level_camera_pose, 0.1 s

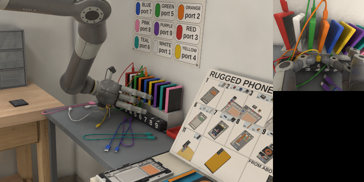R 4 408 1221, 81 39 44, 53 -14 -84, 14, tips 0 -20 158, 30 96 176, 0 18 161, -30 96 175. Base. Camera 473, 1 29 96, 100 -4 0
R501602555581539544553486416014t500500500i500500500m500500500r500500500 B500500500

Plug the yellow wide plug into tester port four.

R502600556580541544552490415017t500499501i500501500r500501499
